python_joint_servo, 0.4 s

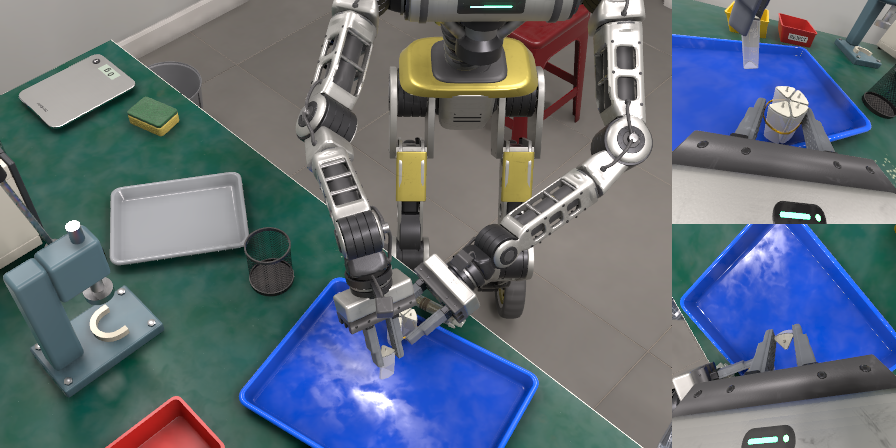R joints 69 15 -41 44 -130 77 -15, 682 -185 862, 37 21 -91, 49 -87 0, 24. L joints 58 5 -84 59 -135 6 15, 581 -157 795, 54 -77 -34, -82 -57 0, 50. Torso joints 348. Camera 1368 -216 1936, -66 -4 -75, -3 100 -3
right.servo_j([1.199, 0.264, -0.713, 0.766, -2.266, 1.343, -0.260])
right.gripper.move(0.024)
left.servo_j([1.004, 0.080, -1.470, 1.037, -2.349, 0.113, 0.266])
left.gripper.move(0.050)
torso.move(0.348)

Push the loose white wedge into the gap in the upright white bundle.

right.servo_j([1.075, 0.364, -0.666, 1.233, -2.294, 1.555, -0.016])
right.gripper.move(0.022)
left.servo_j([1.004, 0.080, -1.470, 1.036, -2.348, 0.113, 0.266])
left.gripper.move(0.046)
